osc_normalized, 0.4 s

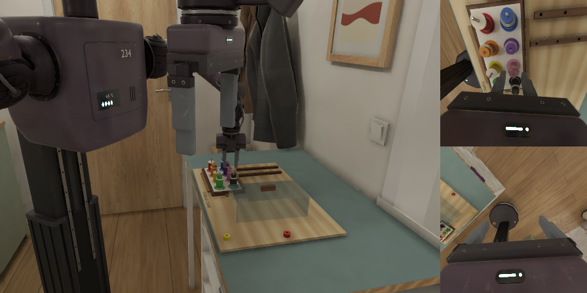R 466 -211 451, 0 0 -100, 0 -100 0, 110. L 230 478 95, 0 0 -100, 91 42 0, 33. Base. Camera 623 -545 559, -37 87 -34, 92 40 1

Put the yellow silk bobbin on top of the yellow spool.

[-0.004, -0.002, 0.001, 0.000, 0.000, 0.000, -1.00, 0.086, -0.239, 0.105, 0.000, 0.000, 0.000, 0.40, 0.000, 0.000, 0.000]
